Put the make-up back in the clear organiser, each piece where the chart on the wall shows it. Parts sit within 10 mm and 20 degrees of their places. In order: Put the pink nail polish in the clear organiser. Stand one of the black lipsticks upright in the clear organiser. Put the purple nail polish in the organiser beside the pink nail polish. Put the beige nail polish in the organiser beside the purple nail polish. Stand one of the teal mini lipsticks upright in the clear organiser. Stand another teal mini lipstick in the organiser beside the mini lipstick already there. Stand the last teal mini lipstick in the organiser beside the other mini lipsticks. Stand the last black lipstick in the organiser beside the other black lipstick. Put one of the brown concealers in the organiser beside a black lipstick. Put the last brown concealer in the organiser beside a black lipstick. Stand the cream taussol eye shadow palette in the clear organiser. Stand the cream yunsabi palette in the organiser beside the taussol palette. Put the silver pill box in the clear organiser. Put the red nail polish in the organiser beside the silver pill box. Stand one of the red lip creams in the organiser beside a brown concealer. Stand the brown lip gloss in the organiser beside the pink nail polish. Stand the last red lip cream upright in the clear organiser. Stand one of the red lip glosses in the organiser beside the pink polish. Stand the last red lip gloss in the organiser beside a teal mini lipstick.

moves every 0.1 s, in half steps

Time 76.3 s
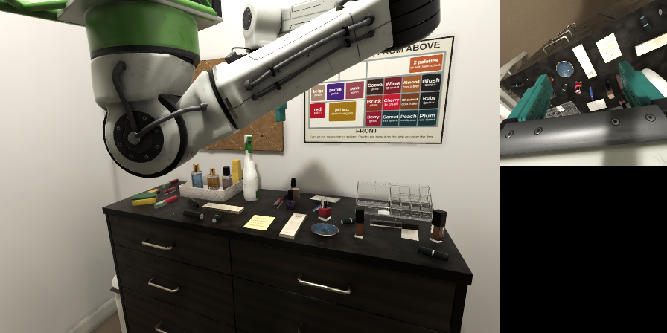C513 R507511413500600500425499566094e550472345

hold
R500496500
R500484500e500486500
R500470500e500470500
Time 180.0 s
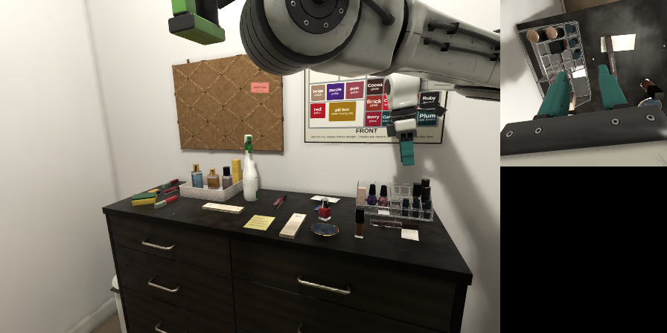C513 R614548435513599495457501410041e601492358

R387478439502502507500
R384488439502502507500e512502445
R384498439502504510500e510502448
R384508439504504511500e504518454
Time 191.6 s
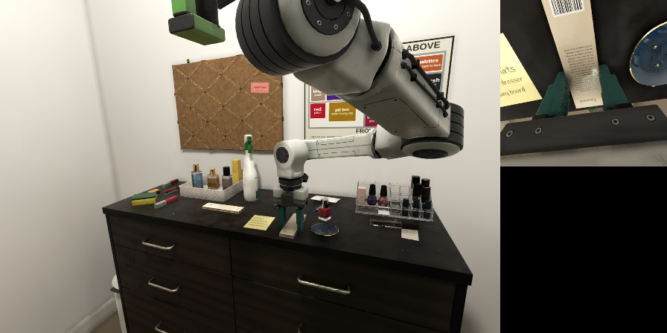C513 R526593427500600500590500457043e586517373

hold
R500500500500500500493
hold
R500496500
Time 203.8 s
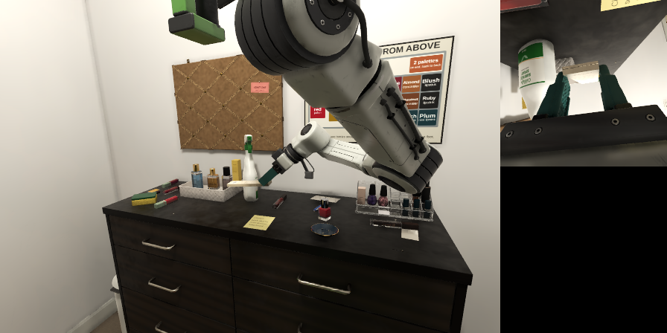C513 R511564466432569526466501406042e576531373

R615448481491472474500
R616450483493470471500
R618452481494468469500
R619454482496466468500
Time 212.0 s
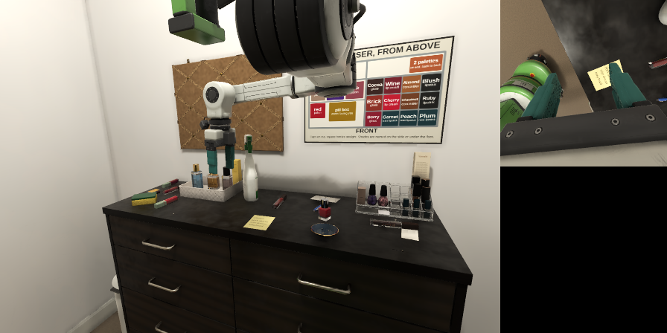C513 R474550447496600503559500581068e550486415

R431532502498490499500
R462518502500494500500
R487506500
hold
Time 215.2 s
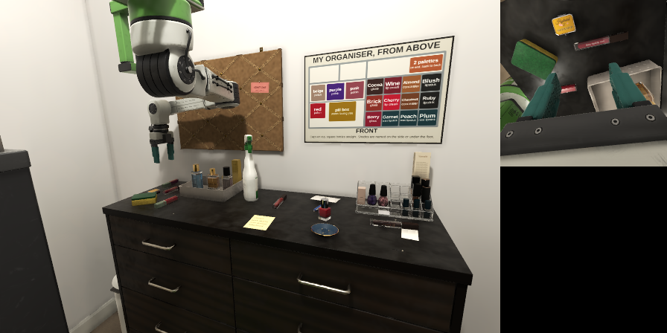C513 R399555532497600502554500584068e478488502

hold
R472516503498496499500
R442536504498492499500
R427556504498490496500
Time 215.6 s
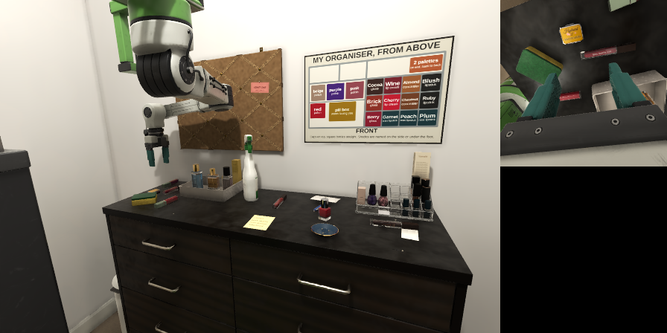C513 R393559533498600501552500585068e471490504

R435564506498492496500
R454560506500494497500
R475546505
R490526502
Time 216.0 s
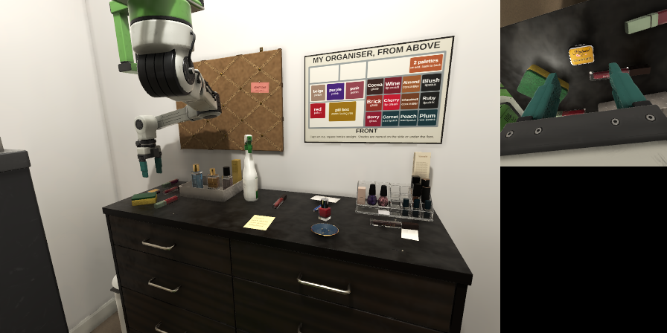C513 R383572534500600500548500588068e459496505

R497508500
hold
hold
hold
R498528499
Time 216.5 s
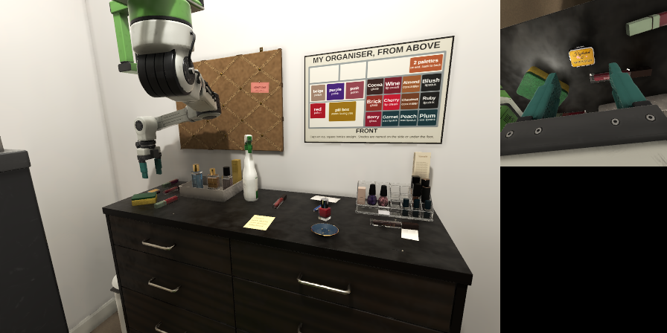C513 R383573534500600500548500588068e458497505

R496558499499502502500
R494578498499504502500
R498578499500504500493
R498566499
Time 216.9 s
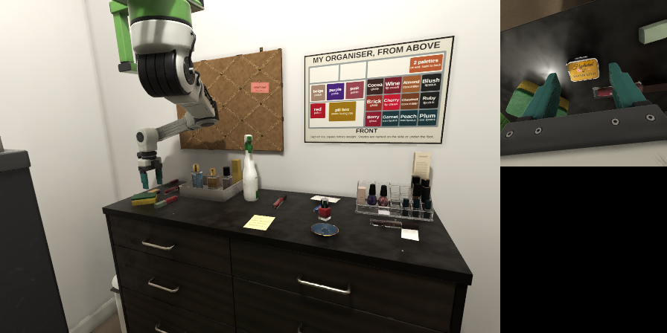C513 R382587533500600500550501586068e455505503

R498546499500500500493
R500524500
hold
R500500500500500500493
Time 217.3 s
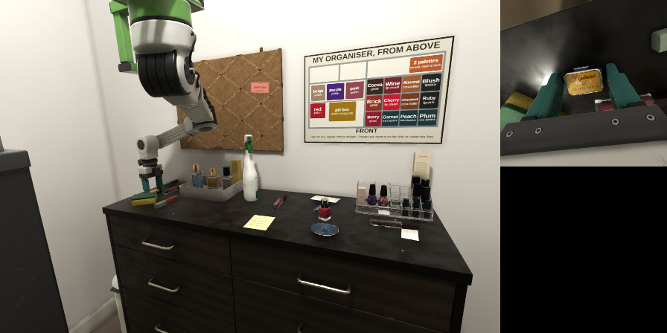C513 R382594533500600499550501586061e454508502

hold
R500498500500500500493
hold
R500498500500500500493
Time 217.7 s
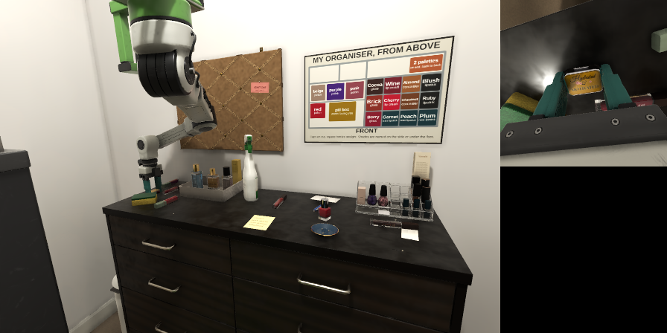C513 R382594533500600499550501587049e453508502

hold
R500498500500500500493
hold
R501496498
R501474496
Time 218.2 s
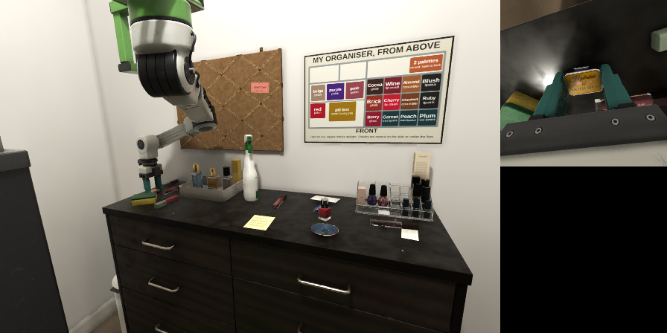C513 R382593533500600499550501587048e454508502

R506450489
R520426475
R536418457
R556420442
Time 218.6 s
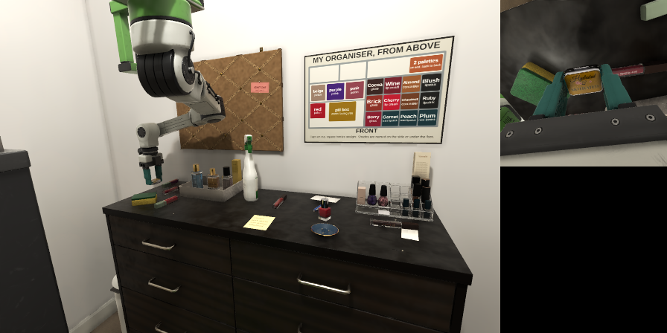C513 R387577527499600500550500587048e462500504

R571428434e594468487
R582438433e598470480
R589446431
R592454430498506499500
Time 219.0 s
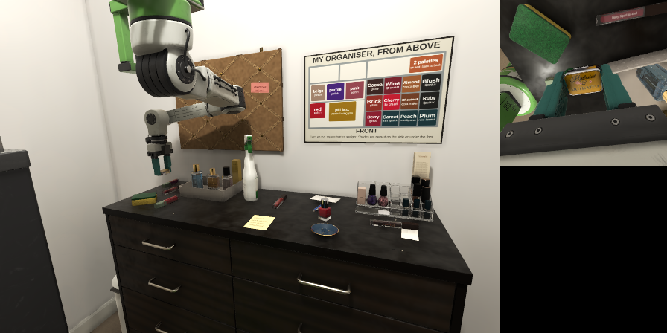C513 R402566515499600500550500587048e483493500

R596460431498512499500
R599466431498520499500
R600468432498526499500
R602472434498528499500
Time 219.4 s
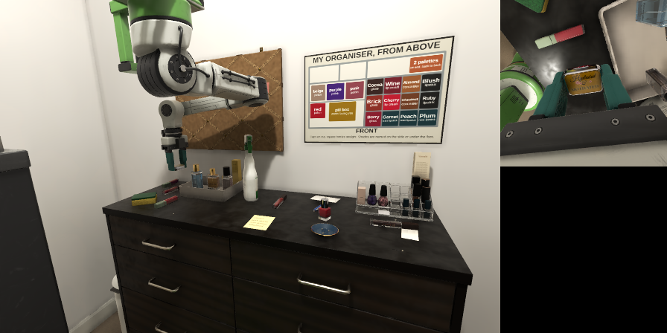C513 R426557499500600500563500577048e504487489

R605474436498528499500e604486412
R606478438497530500500e600488398
R605480439499530502500
R607482440500528500500
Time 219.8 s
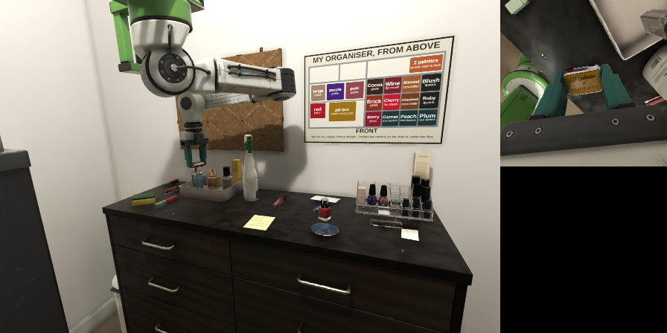C513 R445553488499600500577501564048e525484468

R608484442498528499500
R608486444498528499500
R609486447498528499500
R610488449498528499500
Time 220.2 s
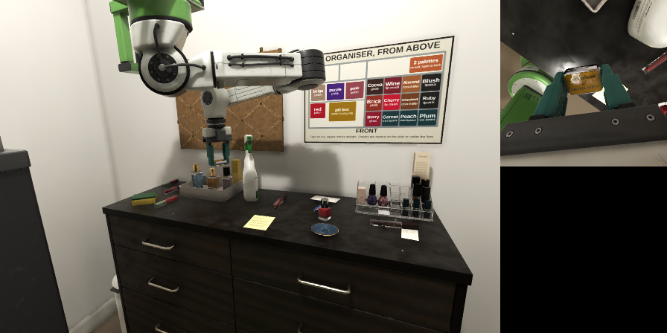C513 R471550475499600500589501545048e540478436

R612490450500528500500
R612492453500528500500
R614492454500526500500e487482349
R614492457498526499500e480484364
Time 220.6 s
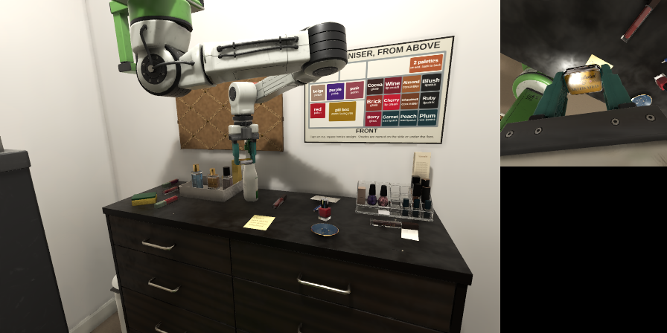C513 R496548465499600500597501526048e542473402

R615494458500526497500e472488386
R616496461500526497500
R616498464500526500500
R618498468500526500500
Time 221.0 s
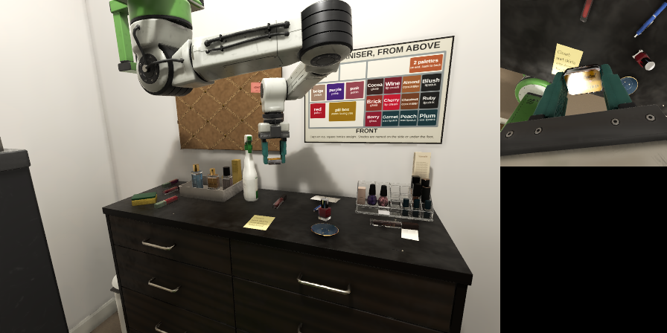C513 R521548457499600500600501507048e536470379

R618500471500524500500
R618502473501524498500
R619504476501524498500
R619506479498524499500
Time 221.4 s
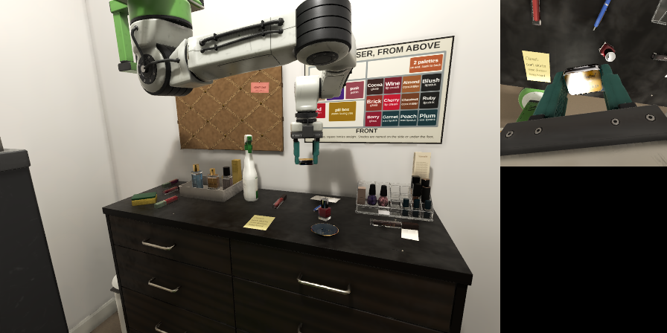C513 R546548451499600500599501489048e532471372

R621508483498524499500
R620512487500522497500
R621514492500522497500
R621518499501522498500
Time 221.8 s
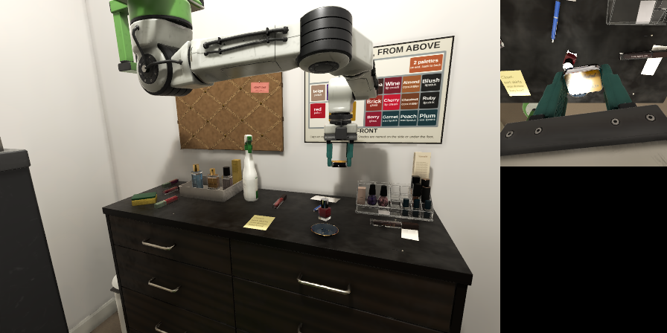C513 R572551449499600500596501472048e535474376

R618526505501522498500
R615536512500520497500
R608544517498516499500
R589556522498512499500
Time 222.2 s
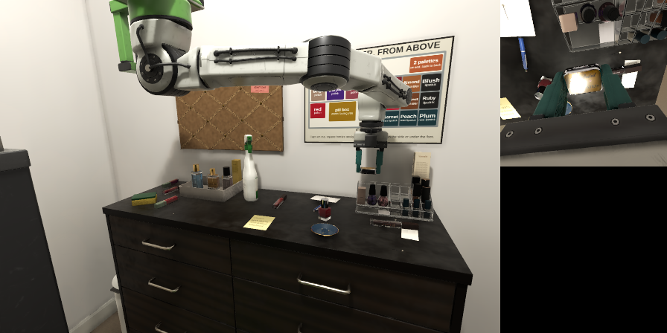C513 R596559451498600500591501459048e540482391

R567564522500508497500
R539558519
R517544514
R504524508
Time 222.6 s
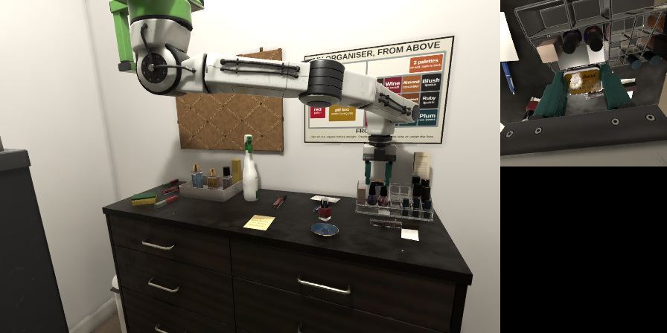C513 R603570454500600499590500457048e541490403

hold
R499500502
hold
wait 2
R497498500500502500500
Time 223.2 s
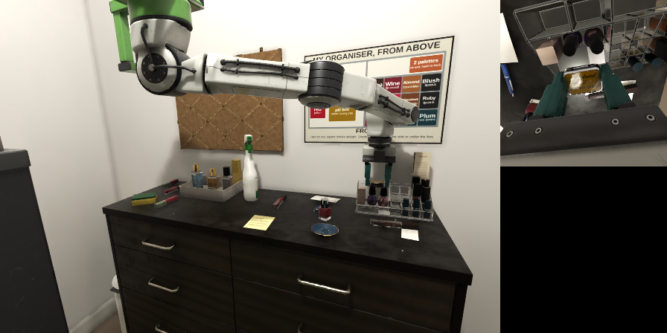C513 R603571454500600500590500457048e541491404

R496500499
R498510499
R498524499
R500536500
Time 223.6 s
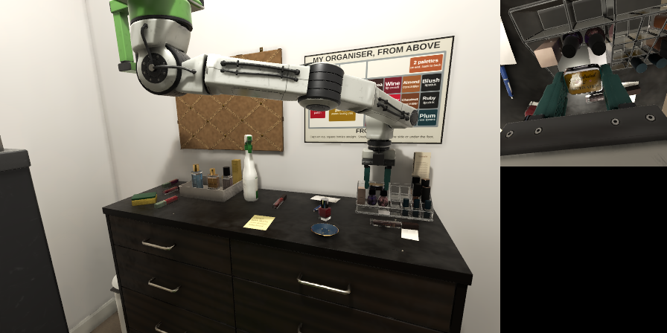C513 R603574454500600499590500456048e541492404

R500544500
R500548500
R498552499
R500548500
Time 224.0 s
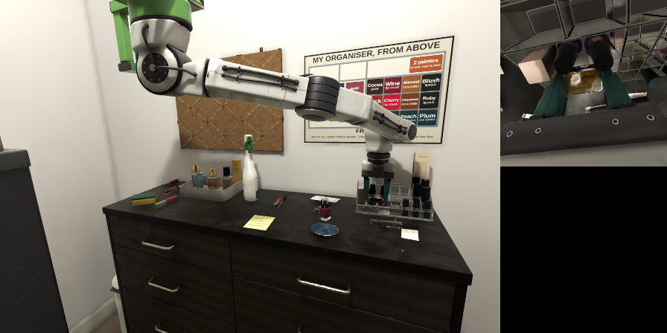C513 R603585454500600499590500457048e540498407

R499544502
R502530501
R500520500
R500510500
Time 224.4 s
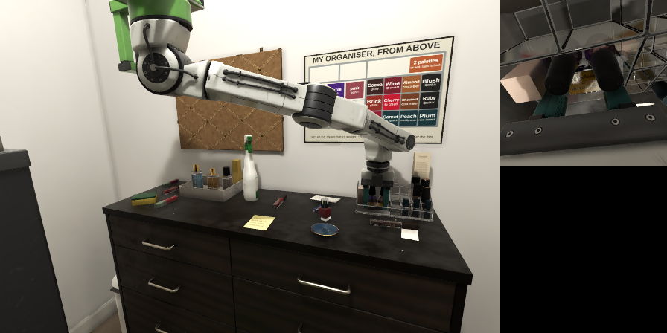C513 R603591454500600499590500457048e539503410

R500506500502500501510
R500502500502500501504
hold
hold
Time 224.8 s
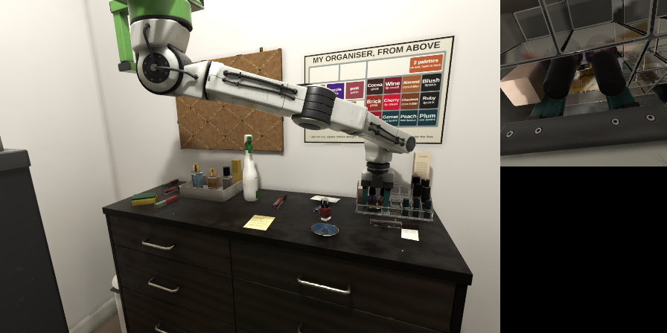C513 R603592454499600500590501457053e539504411

hold
hold
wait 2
R500474500
R500450500
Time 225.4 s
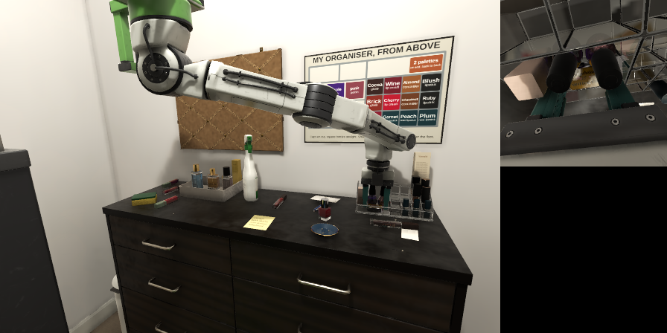C513 R603588454500600500590500457052e539503410

R498436499
R498434499
R500432500
R498432499
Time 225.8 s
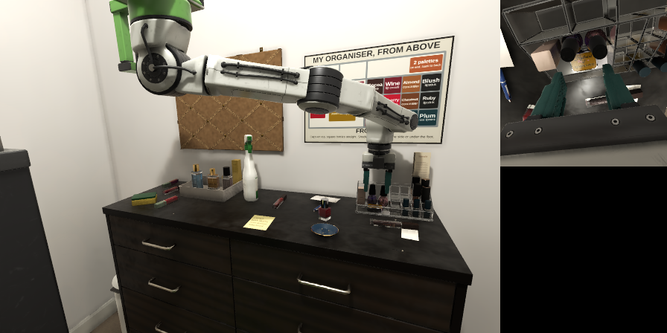C513 R603574454500600500590500457052e541494405

R491432498
R481430497500500500493
R454430490
R423432483500500500493
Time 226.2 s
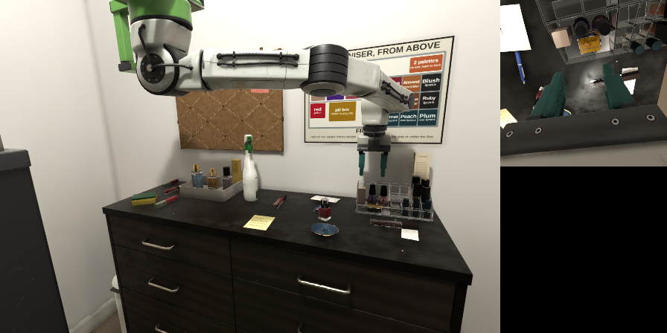C513 R596560453500600500590500457050e541484396

R401444478499498502500e478458411
R390460476500496503497
R385478475500494503500
R384492474500494500500
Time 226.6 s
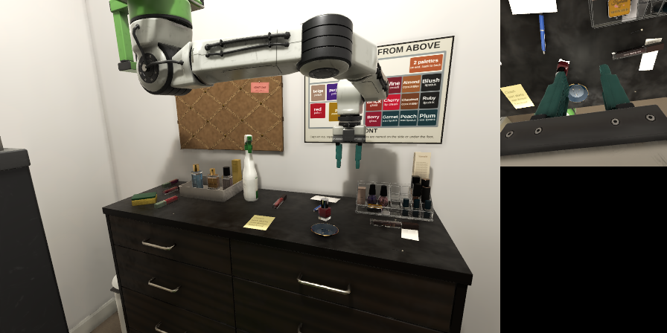C513 R573552447500600500591500459045e535476378

R394514477500494500500
R412530481500492503500
R442540488500494503500
R468540494
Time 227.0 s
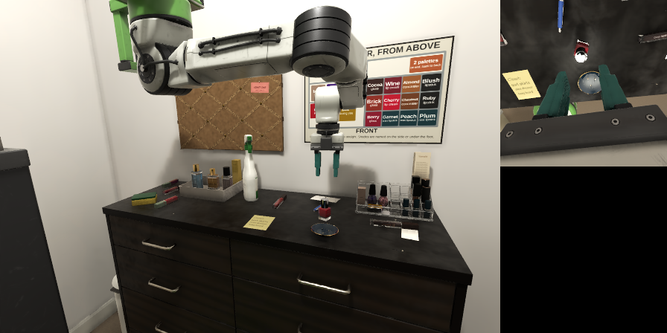C513 R558557444500600500593500463043e531477369

R487528497
hold
R500500500500498500500
hold
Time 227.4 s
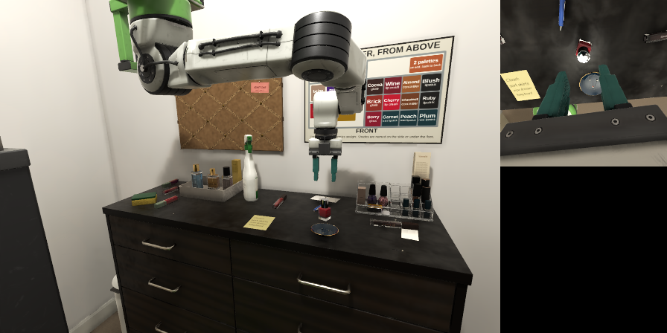C513 R556561444500600500593500464043e531479368

hold
R500528500500498500500
R502558501500494500500
R502578501500494500500
